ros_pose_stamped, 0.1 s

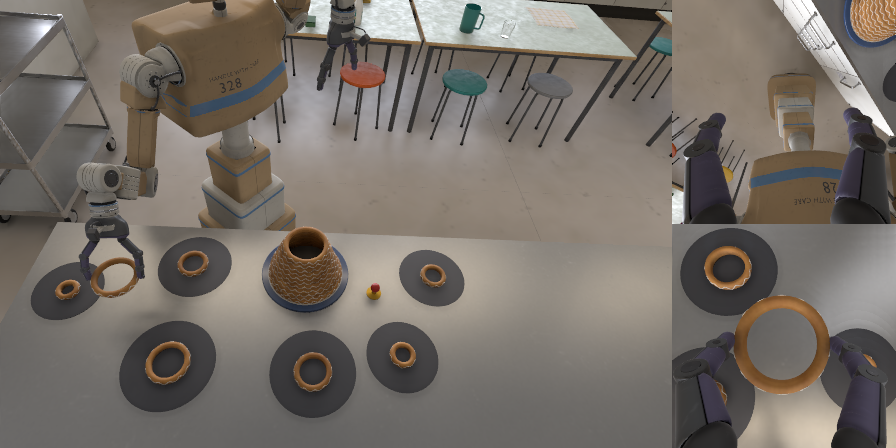R 304 -641 132, 40 -41 -82, -72 -70 0, 102, tips 0 -62 146, 0 57 147. L 399 71 412, 1 0 -100, 0 -100 0, 126, tips 0 75 146, 0 -74 147. Base. Camera 1000 -740 994, -36 53 -77, 77 63 8
right_pose: {position: {x: 0.3036, y: -0.6410, z: 0.1324}, orientation: {x: 0.879, y: -0.370, z: 0.275, w: 0.118}}
right_gripper: {position: 0.1019}
right_thumb: {thumb_x: 0.0000, thumb_y: -0.0616, thumb_z: 0.1464}
right_index: {index_x: 0.0000, index_y: 0.0569, index_z: 0.1468}
left_pose: {position: {x: 0.3989, y: 0.0707, z: 0.4120}, orientation: {x: 1.000, y: 0.000, z: 0.006, w: 0.001}}
left_gripper: {position: 0.1261}
left_thumb: {thumb_x: 0.0000, thumb_y: 0.0745, thumb_z: 0.1460}
left_index: {index_x: 0.0000, index_y: -0.0741, index_z: 0.1465}
base: {forward: 0.0000, left: 0.0000, turn_left: 0.000}

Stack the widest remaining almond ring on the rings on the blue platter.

right_pose: {position: {x: 0.3481, y: -0.6077, z: 0.1441}, orientation: {x: 0.901, y: -0.315, z: 0.282, w: 0.097}}
right_gripper: {position: 0.0871}
right_thumb: {thumb_x: 0.0000, thumb_y: -0.0462, thumb_z: 0.1478}
right_index: {index_x: 0.0000, index_y: 0.0358, index_z: 0.1470}
left_pose: {position: {x: 0.3990, y: 0.0710, z: 0.4119}, orientation: {x: 1.000, y: 0.000, z: 0.005, w: 0.002}}
base: {forward: -0.0001, left: -0.0001, turn_left: 0.000}
